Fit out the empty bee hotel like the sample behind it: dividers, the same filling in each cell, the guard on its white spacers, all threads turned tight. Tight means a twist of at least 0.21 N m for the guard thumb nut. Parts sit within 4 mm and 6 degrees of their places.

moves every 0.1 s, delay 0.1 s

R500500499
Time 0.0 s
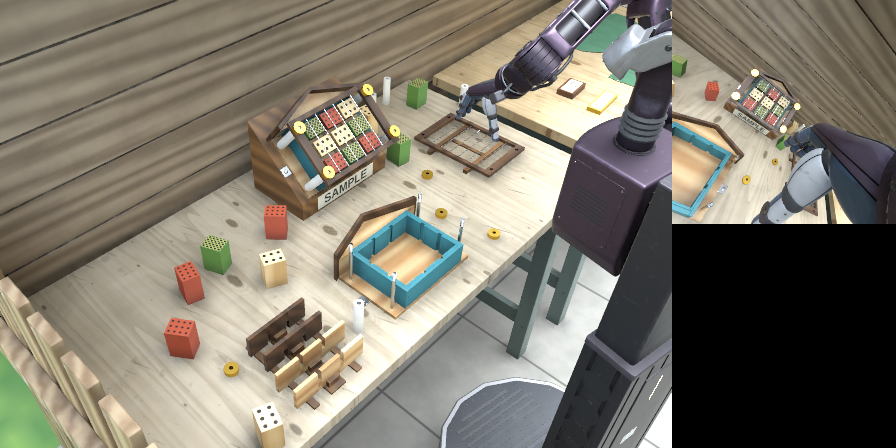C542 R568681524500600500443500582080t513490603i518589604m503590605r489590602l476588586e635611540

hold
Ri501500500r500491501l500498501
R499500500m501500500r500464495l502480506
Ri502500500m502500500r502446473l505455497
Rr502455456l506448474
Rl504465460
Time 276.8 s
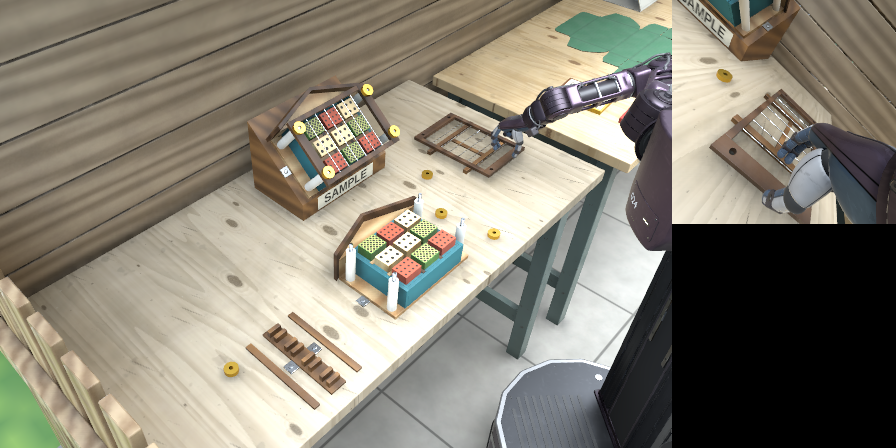C542 R610754605500600500428500569040t513513605i520566605m506566605r492533555l482533550e693694594

R500516499
R500520499t500505500i500495500
R500518498t500505500i500495500m500495500
R500512498t500505500i500495500
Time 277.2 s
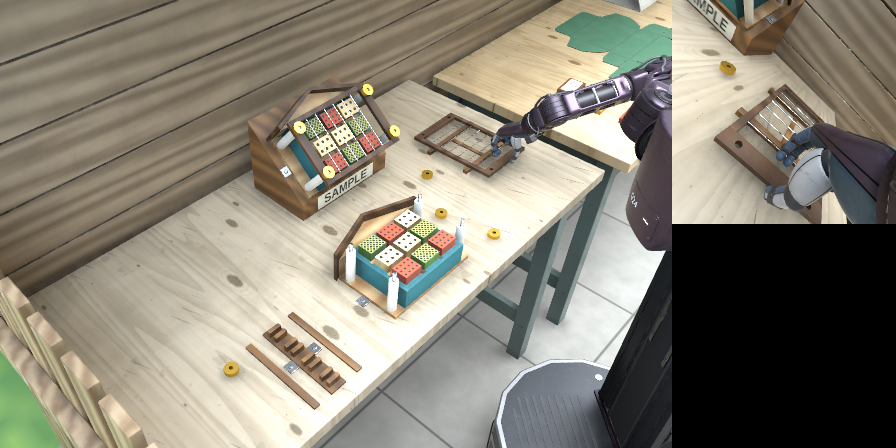C542 R610759605500600500428500569032t513517605i520561605m506561605r492533555l482533550e692696594

Rt500505500i500494500m500496500
Rt500505500i500494500m500495500
Rt500505500i500494500
Rt500505500i500500499m500495501
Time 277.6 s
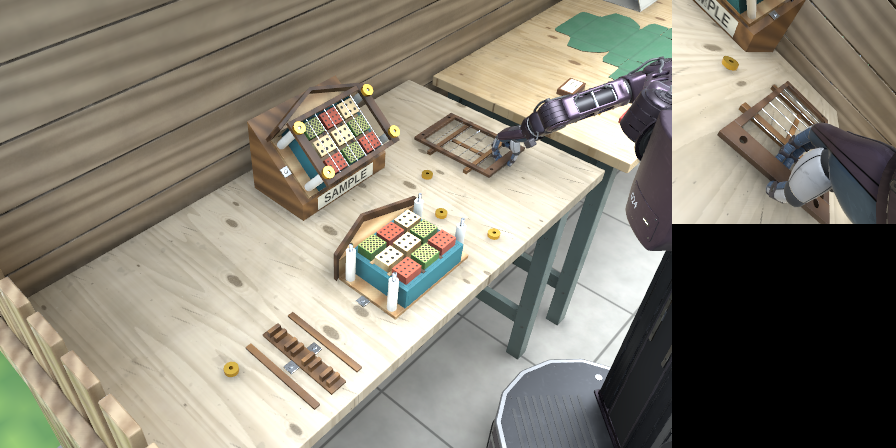C542 R610762604500600501428499569020t513522605i520555606m506556605r492533555l482533550e691697594

Rt500503499i500497499m499500500
Rt501514495i499492497m499495497r500501499l501500499
Rt502525490i498486496m499489494r500500497l501500498
Rt504532485i497482494m500485493
Rl501500498
Rr500500498l500500498
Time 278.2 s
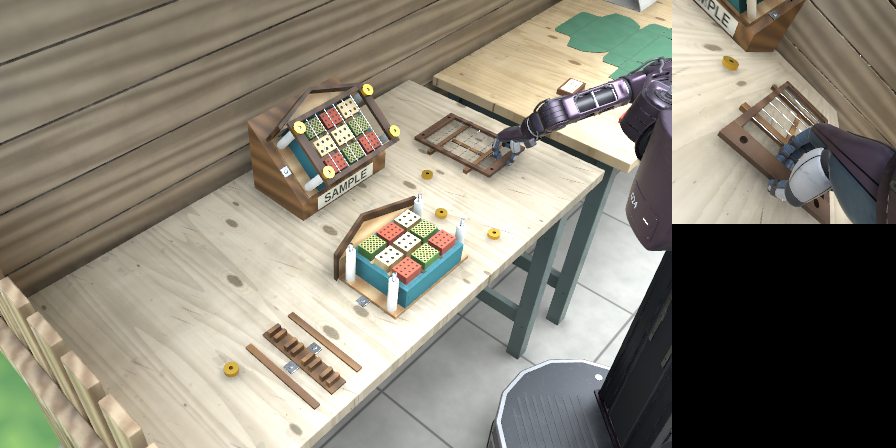C542 R610762604500600500428500569016t513525604i520554605m505554605r492534553l483533548e691697594

Ri498483493r500500498
Rr500500498l500500498
Rl501499499
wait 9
R500498499502500502500
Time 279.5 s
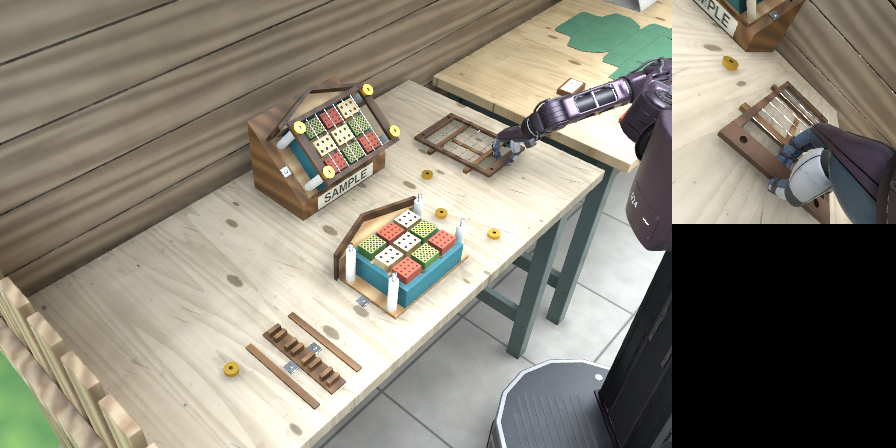C542 R610762604500600500428499569016t513525604i519554605m507554605r492533551l483532545e691697594

R500496499504500505500
R500494498506500506500
R500492498506500506500
R500487498504500504500
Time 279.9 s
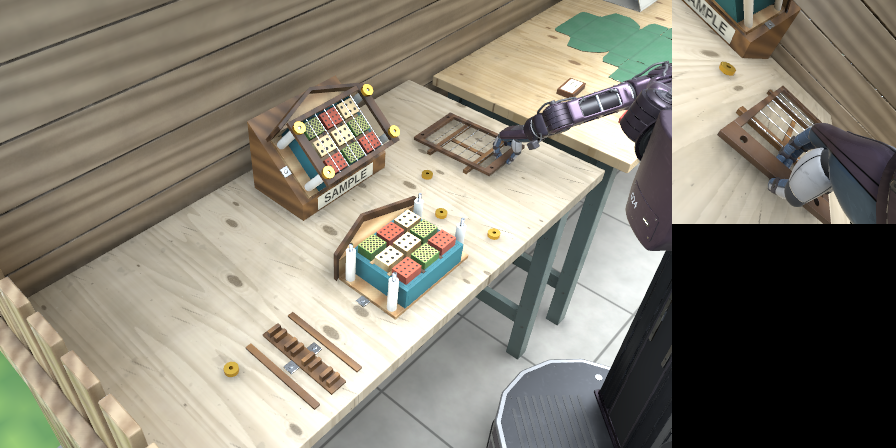C542 R610761604494600506428491569016t513526604i519554605m507554605r492533551l483532545e694698592

R500483499
R500481499e504494499
R499482499
R499488499
